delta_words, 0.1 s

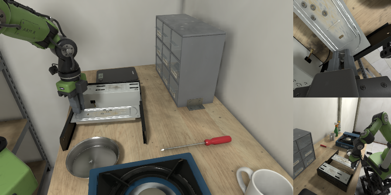R -256 403 573, 0 100 0, -36 0 -93, 13. Camera 1335, -1 54 84, 100 2 0

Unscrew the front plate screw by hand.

R right 0 tipaway 0 close 13
